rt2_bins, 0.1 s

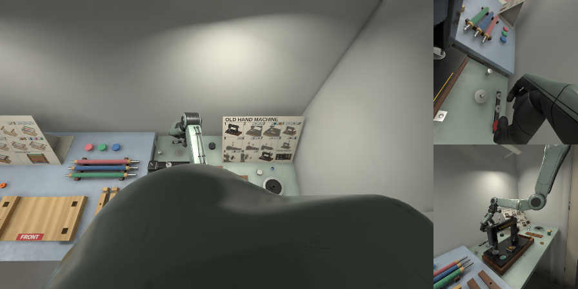R 612 -26 123, 2 -21 -98, 67 73 -14, 24, tips 22 26 129, 22 85 131, 8 52 89, -13 49 80. Base. Camera 90 -23 982, 43 -17 -88, -36 -93 0

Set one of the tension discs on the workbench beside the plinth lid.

0 138 136 119 128 126 141 206 128 128 128 128 128 128 128 128 128 128 128 128 128 128 128
